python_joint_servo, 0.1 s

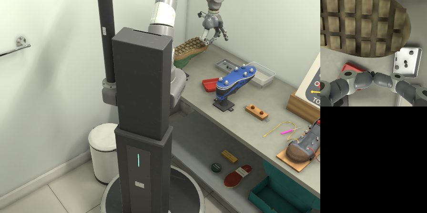R joints -13 40 -29 96 8 59 -14, 635 -84 205, 1 0 -100, 88 -47 0, 1, tips 0 -14 158, 30 106 170, 0 10 160, -30 108 170. Torso joints 809. Base. Camera -1080 -454 1176, 72 28 -64, 37 -93 1
arm.servo_j([-0.231, 0.692, -0.511, 1.670, 0.139, 1.034, -0.239])
arm.gripper.move(0.001)
arm.move_thumb(0.000, -0.014, 0.158)
arm.move_index(0.030, 0.106, 0.170)
arm.move_middle(0.000, 0.010, 0.160)
arm.move_ring(-0.030, 0.108, 0.170)
torso.move(0.809)
base.move(0.000, 0.000, 0.000)

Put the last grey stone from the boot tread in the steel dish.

arm.servo_j([-0.137, 0.826, -0.474, 1.530, 0.176, 1.028, -0.281])
arm.gripper.move(0.000)
arm.move_thumb(0.000, -0.004, 0.153)
arm.move_index(0.030, 0.104, 0.171)
arm.move_middle(0.000, -0.006, 0.150)
arm.move_ring(-0.030, 0.104, 0.172)
